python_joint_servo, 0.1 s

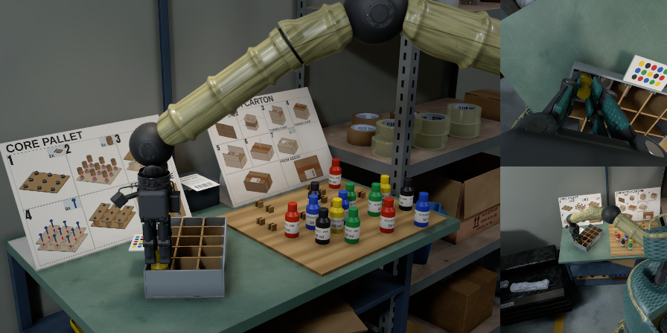R joints 112 -16 9 57 -2 -55 -2, 936 58 93, 0 0 -100, 35 -93 0, 20. Torso joints 731. Base. Camera 368 1042 670, 33 -88 -33, -94 -35 0
arm.servo_j([1.957, -0.273, 0.149, 0.990, -0.043, -0.954, -0.030])
arm.gripper.move(0.020)
torso.move(0.731)
base.move(0.000, 0.000, 0.000)

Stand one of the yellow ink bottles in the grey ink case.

arm.gripper.move(0.036)
